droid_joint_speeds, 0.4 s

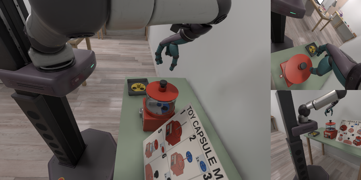R joints 37 70 84 84 148 -88 87, 475 118 1050, 0 -1 -100, -73 68 0, 52, tips 15 13 124, 23 80 126, 6 80 125, -10 41 66, -22 39 59. Torso joints 745. Base. Camera 454 -388 1293, -15 77 -61, 98 22 3

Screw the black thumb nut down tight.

[-0.26, -0.01, 0.05, 0.00, 0.00, 0.13, 0.25, 0.45, 0.000, 0.000, 0.000, 0.000, 0.000, 0.000, 0.000, 0.000, 0.000, 0.000, 0.000, 0.000, 0.000, 0.000, 0.000, 0.002, 0.000, 0.000, 0.000]
